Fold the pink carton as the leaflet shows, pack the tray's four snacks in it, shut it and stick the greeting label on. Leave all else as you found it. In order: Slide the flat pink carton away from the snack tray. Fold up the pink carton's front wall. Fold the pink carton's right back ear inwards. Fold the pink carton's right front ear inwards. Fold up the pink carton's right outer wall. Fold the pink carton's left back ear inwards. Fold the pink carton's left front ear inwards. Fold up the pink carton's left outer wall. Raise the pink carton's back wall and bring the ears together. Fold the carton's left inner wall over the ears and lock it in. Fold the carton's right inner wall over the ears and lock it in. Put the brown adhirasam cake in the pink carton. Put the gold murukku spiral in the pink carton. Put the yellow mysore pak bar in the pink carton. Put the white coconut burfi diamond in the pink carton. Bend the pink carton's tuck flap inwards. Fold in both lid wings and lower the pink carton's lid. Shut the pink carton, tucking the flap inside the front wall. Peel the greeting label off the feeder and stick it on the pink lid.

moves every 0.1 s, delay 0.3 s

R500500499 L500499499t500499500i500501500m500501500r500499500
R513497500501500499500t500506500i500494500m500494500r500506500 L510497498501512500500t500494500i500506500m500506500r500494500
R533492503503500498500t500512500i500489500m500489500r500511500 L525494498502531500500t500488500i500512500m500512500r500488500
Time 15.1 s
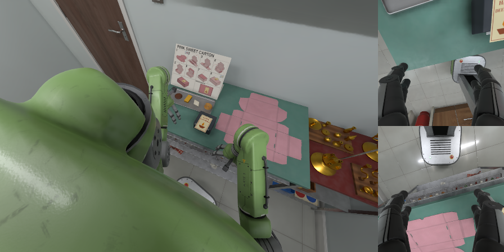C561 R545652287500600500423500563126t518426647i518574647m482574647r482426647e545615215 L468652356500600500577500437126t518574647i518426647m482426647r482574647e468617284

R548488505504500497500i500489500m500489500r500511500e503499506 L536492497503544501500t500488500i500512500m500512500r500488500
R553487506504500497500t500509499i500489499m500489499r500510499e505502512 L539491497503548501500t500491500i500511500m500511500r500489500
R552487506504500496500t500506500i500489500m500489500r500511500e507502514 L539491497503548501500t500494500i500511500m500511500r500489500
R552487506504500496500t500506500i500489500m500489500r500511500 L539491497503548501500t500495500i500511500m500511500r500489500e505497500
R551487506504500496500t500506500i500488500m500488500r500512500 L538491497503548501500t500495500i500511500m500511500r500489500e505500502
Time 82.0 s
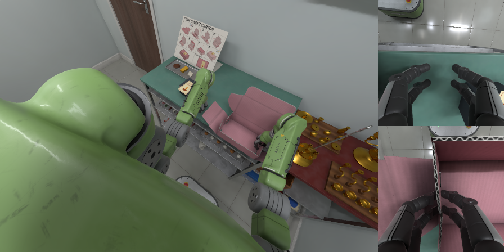C561 R600673313500600500421500562000t518492645i518505646m482506646r482493645e564625245 L512669380489599508422486561042t519529646i518471646m482471647r482529646e485619307

Rt500518491i500474484m500473484r500527484 L516504482500500498500
Rt501517491i500474485r500526485 L524496479499500496500
Ri500475485m500474484 L530484475498500493500
Rm500474485 L532474473497500491500
L533471472497500492500
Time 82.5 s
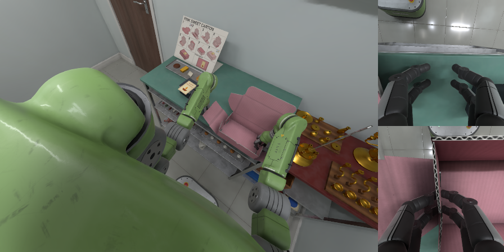C561 R600673312500600500421500562000t518492646i518505646m482506646r482493645e564624245 L519669373493599508422490561042t519529646i518471646m482471647r482529646e485621303

L534472472498500494500
Rt500516492i500476486m500475485r500525486 L533478473
L530484475
L526490478
L522492482
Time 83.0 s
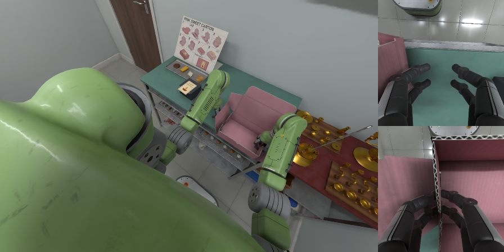C561 R600673313500600500421500562000t519492646i518505646m482506646r482493645e564624245 L535657361503600506421499561042t519529646i518471646m482471647r482529646e488618299

L520494484
L520495484499500499500
L520498483i500497501
L519501484i500494501
L516508486i500493501
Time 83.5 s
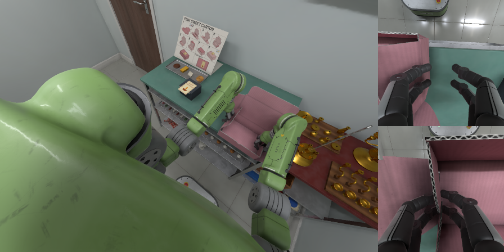C561 R601673312501600500421500562000t518492646i518505646m482506645r482493646e564624245 L547653351503600505421499561037t519529646i518476646m482473646r482529646e493616297

L513516488i500492502m500496501e503505496
Re500498500 L508524492i500490502m500495501e501510496
L503528496i500487503m500494501
L496529501i500487503m500499500
L492525505i500492502m500501500
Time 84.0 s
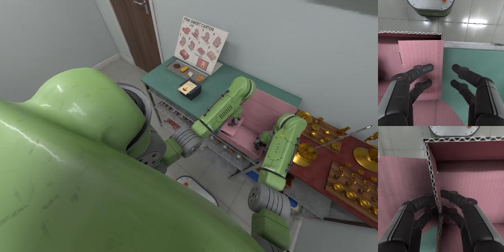C561 R600674312501600500421500562000t518492646i518505646m482506645r482493646e564625245 L555658346503600504421500561036t519529646i518477645m482471647r482529646e496618296

L489521507i500499501
L490516506i500504499m500503500
L492510504i500507499
Lm500504500
hold
